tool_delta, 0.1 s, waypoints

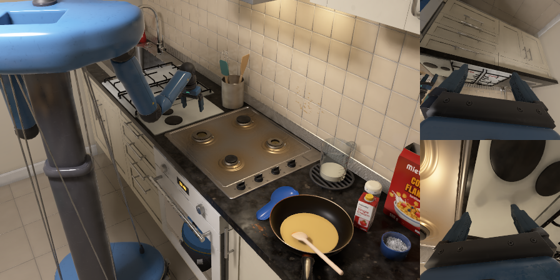R -107 1005 1856, 7 99 14, -89 0 46, 89. L -799 868 1808, 40 79 46, -71 -5 70, 94. Base. Camera 1066, -1 55 84, 100 2 0

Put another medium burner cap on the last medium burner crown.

R510549499498500490500 L500499500500501499500 B500499500
